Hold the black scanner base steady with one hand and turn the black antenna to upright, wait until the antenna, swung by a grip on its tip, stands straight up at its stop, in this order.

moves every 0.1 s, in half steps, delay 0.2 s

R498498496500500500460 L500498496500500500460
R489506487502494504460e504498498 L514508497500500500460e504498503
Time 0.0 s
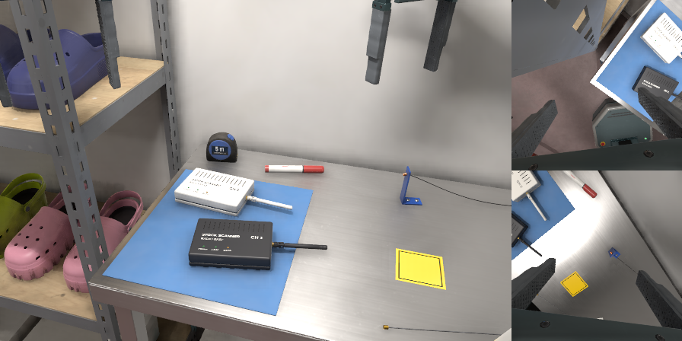C532 R563566433500600500588500548128e631536397 L433559391500600500588500548128e416527316

R475522472505486506460e518492491 L537524502500500500460e507490501
R462538456508476512460e530492485 L563542504500500500460e510484502
R451552442511468517460e534506487 L584556507500500500460e517478503
R444560436513464521484e531524491 L595566506502500499474e521476510
R440566434513462521500e529536495 L598572509e524490517
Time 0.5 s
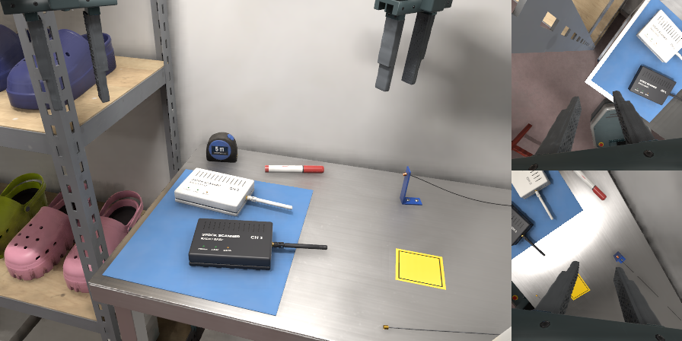C532 R558572427494600504582502558046e635535394 L441565392499600500588501548041e417524315

R439570432513460521500 L597576510
R439572432511460521500 L594578509
R438572435511460521500 L593580507
R442574437511460521500 L591580508
R445576438513460521500 L589584507
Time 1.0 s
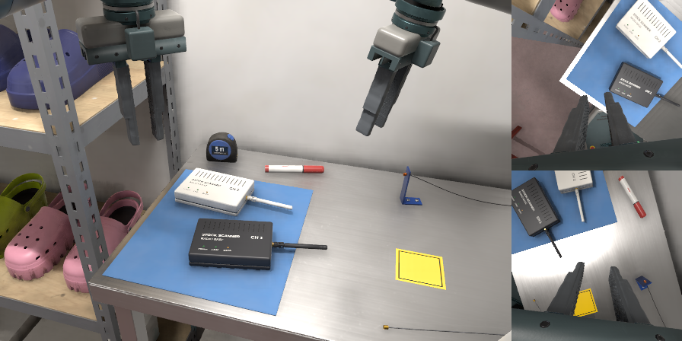C532 R545587414478597509561506579039e641543393 L462581395500600500588500548025e422526320

R447580439513460521500 L587586508
R449582443513460522500 L581592506
R451584446513460522500 L577594506
R454588449513460521500 L570600505e535550538
R459592453513460521500 L563604504
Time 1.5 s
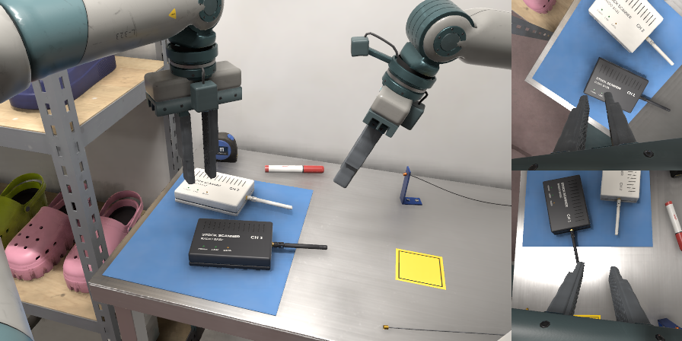C532 R535602404463592510538505592039e643551393 L478598397500600500588500548025e427533327

R468588462510464520500 L551600504
R477578471509470518500 L537588502
R486554480506478513500 L522562500
hold
L503512496
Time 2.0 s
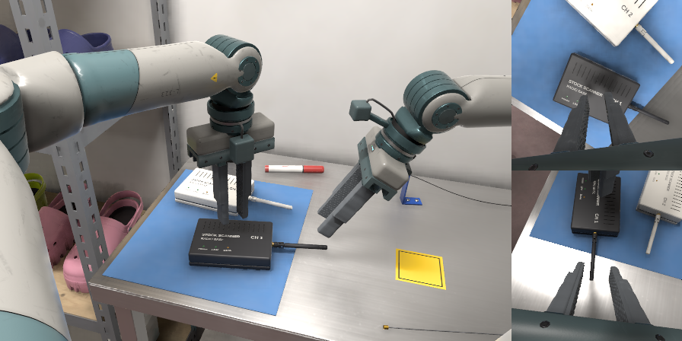C532 R528621396449586505512501599039e646563392 L490619398500600500588500548025e433544334

R498500496
hold
hold
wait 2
L500496496
R497496495 L499494494
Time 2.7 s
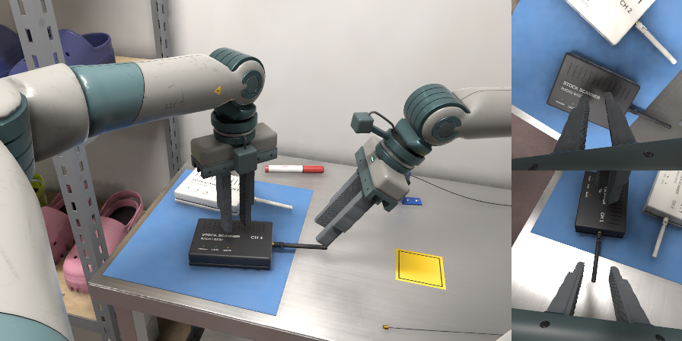C532 R527623395447585504509500600039e648565391 L491622398500600500588500548025e434546335

hold
L498496496
hold
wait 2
R501514497502500499480 L498510496
R501530497 L498524496
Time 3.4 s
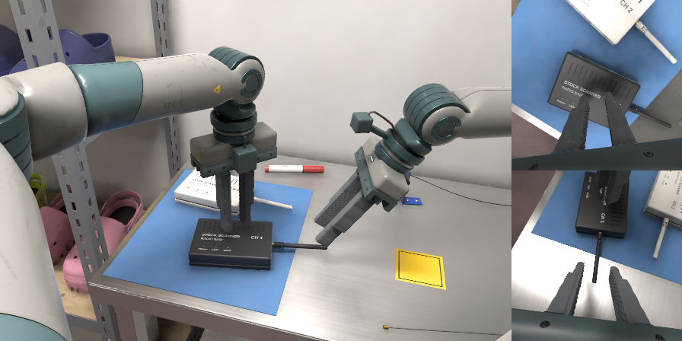C532 R527623395447585504509500600039e647565391 L490622398500600500588500548025e433546335

R501542497 L498534496
R501544497501498502500 L498536496
R499538498 L500530496
R501528497 L500522496
L499512498500500500500
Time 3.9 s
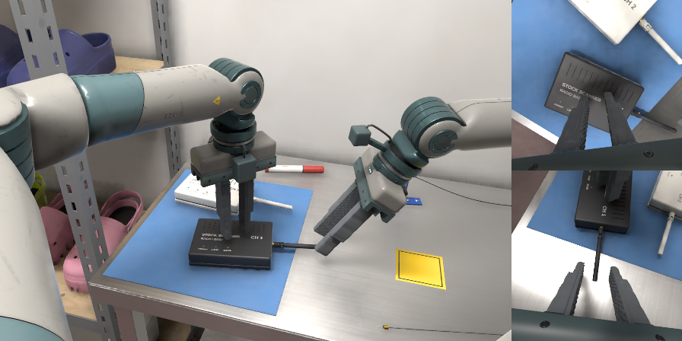C532 R527629395447585504508500600028e647568391 L490626398500600500588500548025e433549335

R499506498
hold
hold
hold
hold
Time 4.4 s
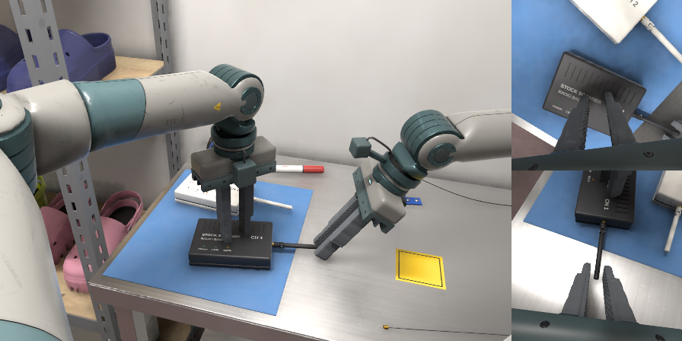C532 R527633395447584504508500600019e648570391 L490628398500600500588500548025e433550335

hold
R499498498500500500487
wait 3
R499492498
R499484498
R496470500
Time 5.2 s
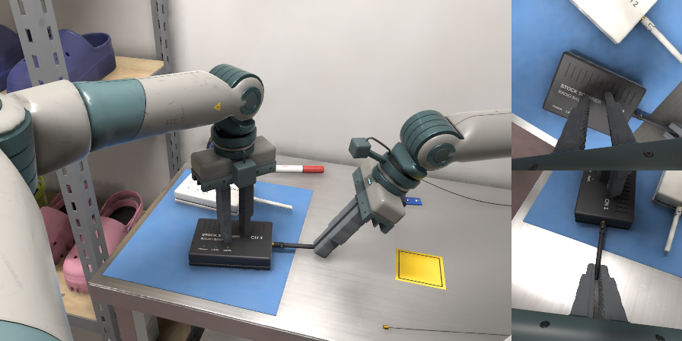C532 R527633395447584504508500600007e648570391 L490628398500600500588500548025e433550335

R491456500500500500500
R480444501
R470438502
R456440502
R447446502
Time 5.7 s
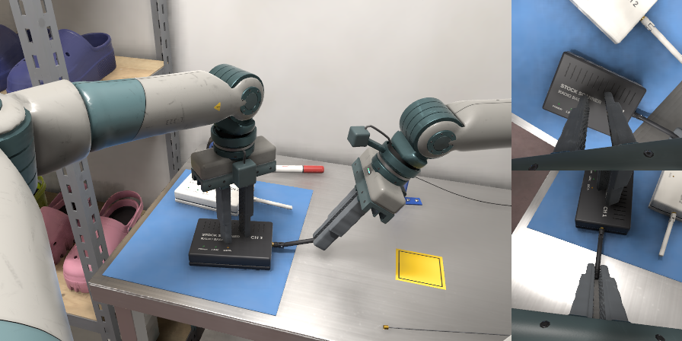C532 R526627395448585504508500600008e646568392 L490628398500600500588500548025e433550335

R441456503e441476529
R439468504e440484528
R444478504e447490524
R452486502
R463492503
